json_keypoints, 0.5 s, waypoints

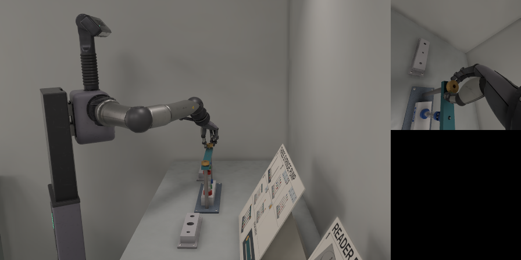R 469 -249 190, -2 0 -100, 91 41 -2, 30, tips 12 18 105, 20 61 105, 5 61 105, -8 34 55. Base. Camera -210 -1712 604, 38 90 -21, 92 -40 -4
{"arm": {"points": [471.6, -248.4, 309.9, 446.5, -258.8, 190.3, 492.2, -238.5, 189.5], "thumb": [12.4, 18.2, 104.5], "index": [19.7, 60.8, 105.2], "middle": [5.3, 60.9, 105.3], "ring": [-8.2, 34.0, 55.1]}, "base": [0.0, 0.0, 0.000]}

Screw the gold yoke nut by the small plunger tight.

{"arm": {"points": [471.8, -248.3, 312.3, 473.4, -273.5, 192.4, 470.2, -223.8, 192.3], "thumb": [12.6, 18.2, 104.5], "index": [19.7, 60.7, 105.2], "middle": [5.3, 60.7, 105.2], "ring": [-8.2, 33.7, 55.0]}, "base": [-0.1, 0.0, 0.000]}
